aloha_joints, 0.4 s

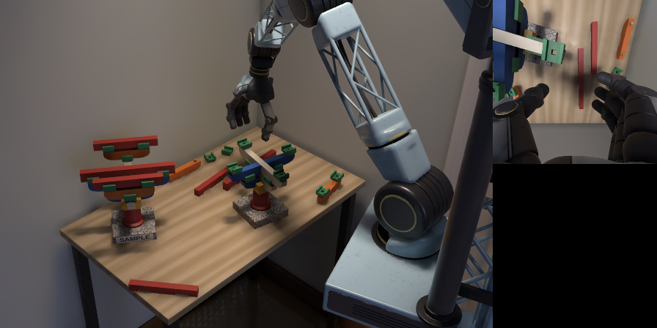R joints 16 35 -25 100 27 51 -37, 637 -358 215, 8 9 -99, 95 -30 4, 85, tips 0 -61 176, 30 47 178, 0 48 178, -30 47 178. Torso joints 470. Camera -102 1186 1226, 36 -74 -56, -89 -45 1
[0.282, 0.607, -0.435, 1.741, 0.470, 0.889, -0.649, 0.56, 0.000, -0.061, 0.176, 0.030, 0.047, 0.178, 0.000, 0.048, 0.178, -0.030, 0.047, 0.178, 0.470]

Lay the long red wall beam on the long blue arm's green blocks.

[0.385, 0.767, -0.357, 1.650, 0.555, 0.829, -0.804, 0.35, 0.000, -0.045, 0.176, 0.030, 0.028, 0.178, 0.000, 0.029, 0.178, -0.030, 0.028, 0.178, 0.469]
